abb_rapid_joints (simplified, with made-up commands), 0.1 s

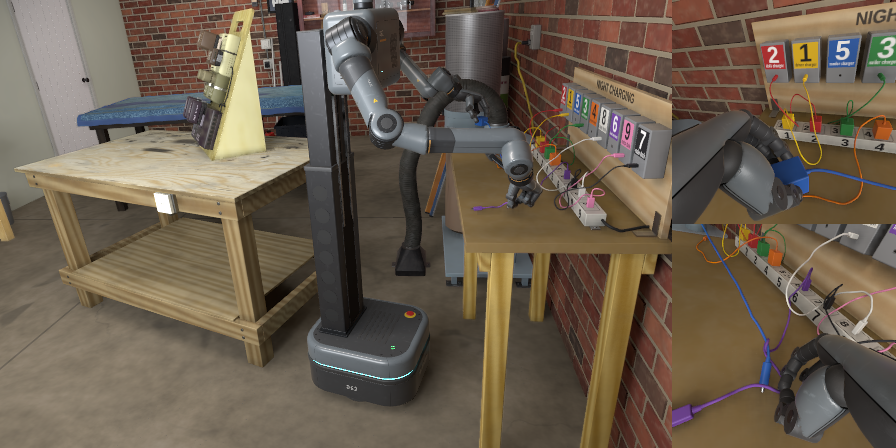R joints 25 25 -24 72 68 -68 -34, 554 -149 883, -30 16 -94, 60 80 -6, 0, tips 18 45 108, 25 57 109, 6 45 64, -14 43 56. L joints -59 76 0 134 -20 -39 138, 371 374 1039, 39 -29 -87, -66 -75 -4, 25, tips 17 -25 124, 25 -67 125, 6 -67 124, -14 -43 56. Torso joints 838. Base. Camera 656 -1567 1438, -40 83 -39, 91 41 -8
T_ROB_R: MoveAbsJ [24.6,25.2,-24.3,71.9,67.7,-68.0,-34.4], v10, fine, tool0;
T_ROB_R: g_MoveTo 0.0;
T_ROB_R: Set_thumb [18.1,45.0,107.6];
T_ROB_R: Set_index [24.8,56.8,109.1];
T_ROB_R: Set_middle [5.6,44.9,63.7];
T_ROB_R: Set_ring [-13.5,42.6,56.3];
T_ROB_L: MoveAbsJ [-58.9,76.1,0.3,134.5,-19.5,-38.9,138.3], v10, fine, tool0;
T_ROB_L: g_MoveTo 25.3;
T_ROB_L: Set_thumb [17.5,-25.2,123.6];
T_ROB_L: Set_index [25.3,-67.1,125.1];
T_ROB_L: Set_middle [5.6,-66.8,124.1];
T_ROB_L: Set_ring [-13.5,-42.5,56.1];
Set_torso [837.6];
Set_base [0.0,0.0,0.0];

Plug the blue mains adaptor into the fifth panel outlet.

T_ROB_R: g_MoveTo 0.4;
T_ROB_R: Set_thumb [20.6,60.5,97.0];
T_ROB_R: Set_index [23.9,41.5,99.2];
T_ROB_R: Set_middle [5.6,44.9,63.6];
T_ROB_R: Set_ring [-13.3,41.9,57.0];
T_ROB_L: MoveAbsJ [-57.4,71.8,-1.5,134.2,-18.8,-44.1,138.5], v200, fine, tool0;
T_ROB_L: g_MoveTo 10.7;
T_ROB_L: Set_thumb [21.6,-57.3,111.5];
T_ROB_L: Set_index [23.3,-48.1,119.0];
T_ROB_L: Set_middle [5.6,-52.4,118.2];
T_ROB_L: Set_ring [-13.4,-42.6,56.0];
